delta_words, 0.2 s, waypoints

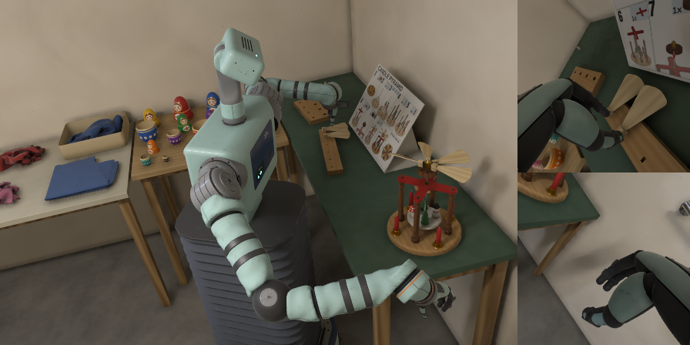R 269 955 708, 0 100 0, 90 0 43, 35, tips 12 15 104, 18 63 106, 4 63 105. L 156 978 1708, -7 100 0, -9 0 -100, 14, tips 13 -21 105, 13 -58 105, 6 -36 62. Base. Camera 1897, -9 57 82, 99 16 0

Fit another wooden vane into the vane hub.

R right 0 tipaway 0 close 1t500500500i500500500m500500500 L left 21 down 25 away 24 ccw 5t500500500i500501500m500500500 B500500500
